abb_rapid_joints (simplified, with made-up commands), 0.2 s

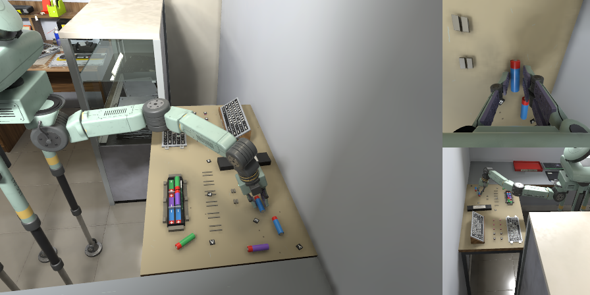R joints -8 97 90 60 102 83 -150, 922 -234 825, 36 5 -93, 92 13 36, 26. Torso joints 560. Base. Camera 675 -835 1554, 13 77 -62, 99 -12 6
MoveAbsJ [-8.0,97.4,89.7,59.5,102.0,83.2,-150.0], v10, fine, tool0;
g_MoveTo 26.0;
Set_torso [560.3];
Set_base [0.0,0.0,0.0];

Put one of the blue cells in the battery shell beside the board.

MoveAbsJ [-8.0,97.4,89.7,59.6,102.0,83.2,-149.8], v10, fine, tool0;
